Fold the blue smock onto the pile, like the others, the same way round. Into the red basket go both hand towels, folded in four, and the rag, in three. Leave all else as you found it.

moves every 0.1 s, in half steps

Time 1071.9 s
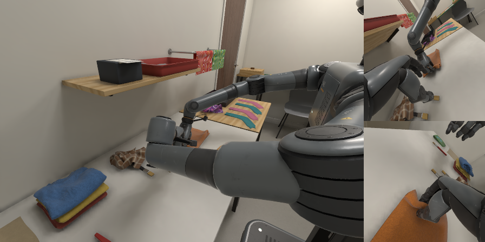C526 R506629430502600505453506412010t516523623i524548624m506549624r487549621e596548454 L497595379504597525483526405054t516488623i527418624m506418624r484418621e539532279

Rt506544482i498478489
Rm500486493
Rt506541482i498476488
Rt506542480i498475486m500485492
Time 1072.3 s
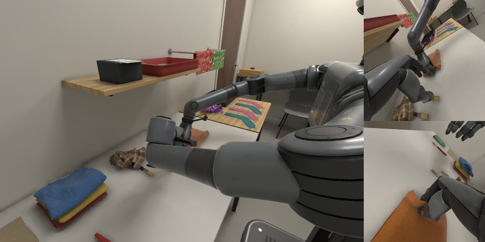C526 R506629430502600505453506412005t516527623i524548624m506549625r487549622e596548454 L497595379504597525483526405054t516488623i527418624m506418624r484418621e539532279

R502504501t506543480 L499500502
R503496504497500501500t506544480
R504484506495500502500
R506470510495500502500
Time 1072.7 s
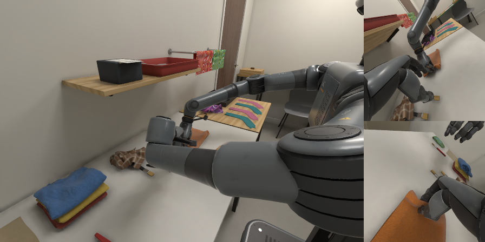C526 R506628431502600504453504412004t516528623i524548624m506549625r487549622e597548456 L497595380504597525483526405054t516488623i527418624m506418624r484418621e539532279

R509460513494500504500
R510456516492500503500
R512458521491500505500r500499499
R514464527491502505500e522482533
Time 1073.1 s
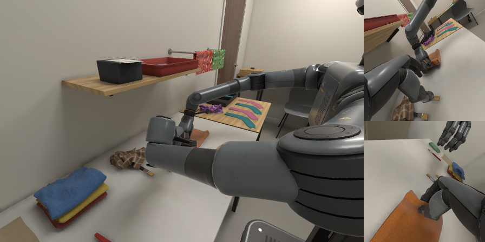C526 R508619434499600499453498412004t515528623i524548624m506550625r487549621e601545463 L497595380504597525483526405054t516488623i527418624m506418624r484418621e539532279

R514468529491502505500
R517470533491500505500
R519474534491500505500
R520478537488500505500
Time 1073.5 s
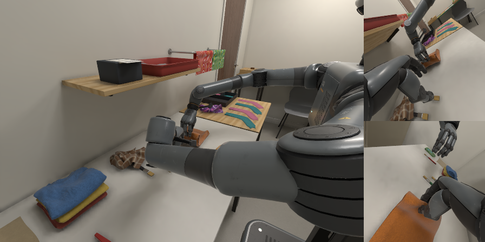C526 R511613441495600492452491413004t515529623i524549624m506550626r487549621e607542470 L497595380504597525483526405054t516488623i527418624m506418624r484418621e539532279

R521482539488500507500
R523486540486502506500
R524488541486502506500
R524492541488500507500
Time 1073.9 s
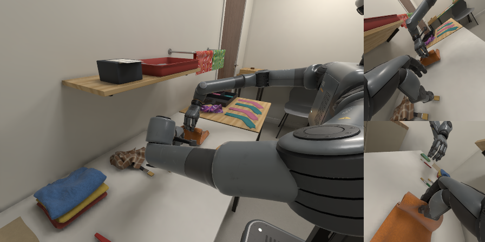C526 R516609449490598483452480415004t515529623i524549625m506550626r487549621e615544475 L497595380504597525483526405054t516488623i527418624m506418624r484418621e539532279

R524498541488500505500e522508513
R522506542488500505500e521508508
R522510542488500507500
R523516540486502506500
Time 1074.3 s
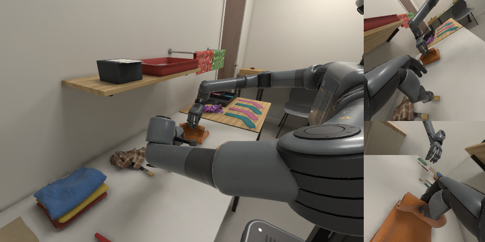C526 R520610458485595474453470417004t515529623i524550625m506550626r487549621e619547478 L497595380504597525483526405054t516488623i527418624m506418624r484418621e539532279

R521518539486502506500
R522520537488500507500
R520522537490500506500
R518526536491500505500
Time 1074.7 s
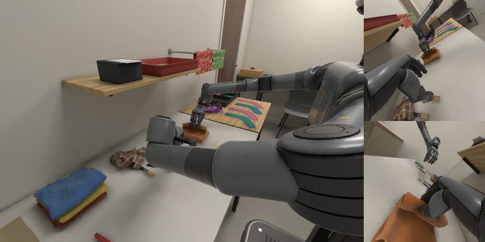C526 R525614466480592466454460420004t515530623i524550625m506550626r487549621e622552477 L497595380504597525483526405054t516488623i527418624m506418624r484418621e539532279

R517528533491500505500
R519528534491502505500
R518526531492502503500
R514522525495500502500
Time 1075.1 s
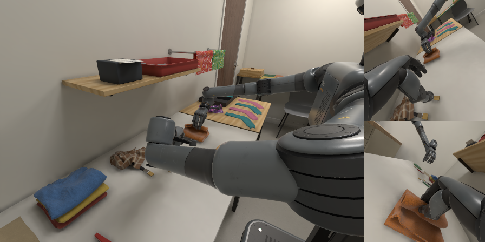C526 R529620473477589460455454423004t515530623i524550625m506551626r487549621e619556474 L497595380504597525483526405054t516488623i527418624m506418624r484418621e539532279

R508514515
hold
hold
hold
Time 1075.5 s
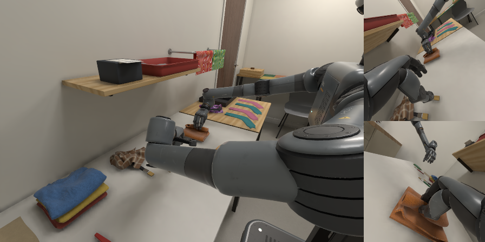C526 R529621475477588459456453424004t515530623i524550625m506551626r487549621e617557472 L497595380504597525483526405054t516488623i527418624m506418624r484418621e539532279

R502500501
hold
Rt507539482i498476487m500486491r500500501
R502500501t504523492i500493496m500501497r499511502
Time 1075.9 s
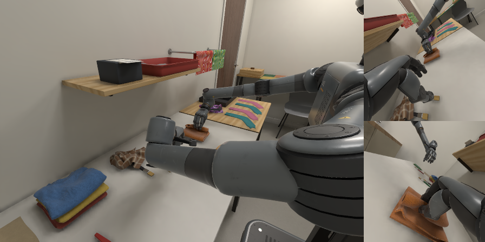C526 R530622475477588459456453424004t515530623i524550625m506551626r487550622e617557472 L497595380504597525483526405054t516488623i527418624m506418624r484418621e539532279

R503500504t502494501i502520502m500520500r497529502
R504500504t502475501i503532501m500538500r497536499
R503498504t502471501i503534498m500532498
Rm500519498
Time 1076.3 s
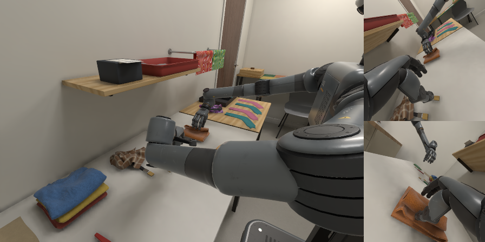C526 R530621476477588459456453424060t517508624i527584625m506587625r484585622e617557472 L497595380504597525483526405054t516488623i527418624m506418624r484418621e539532279

R500498500t500493499i501509498m500505498r500505499
R500498500
R500498500
R500496500
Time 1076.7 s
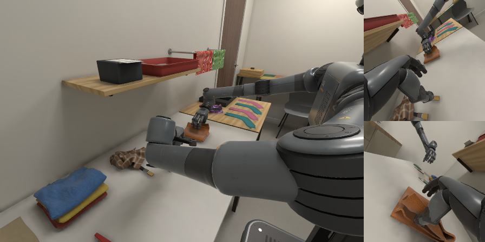C526 R530621476477588459456453424067t517505623i527588624m506588624r484588621e617557473 L497595380504597525483526405054t516488623i527418624m506418624r484418621e539532279

hold
R502498501
R502498501
R500498500
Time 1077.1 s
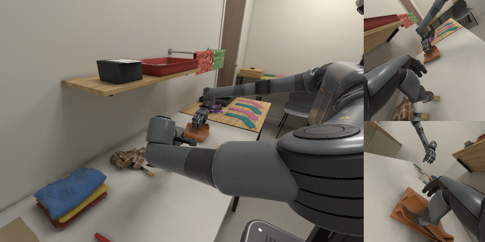C526 R530620476477588459456453424067t517505623i527588624m506588624r484588621e618557473 L497595380504597525483526405054t516488623i527418624m506418624r484418621e539532279

R500498500
R500496500
R502496501
R502496501
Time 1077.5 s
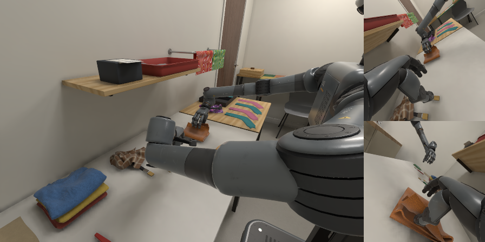C526 R530620476477588459456453424067t517505623i527588624m506589624r484588621e618556473 L497595380504597525483526405054t516488623i527418624m506418624r484418621e539532279

R501496503
R503496504
R503494504
R504492506
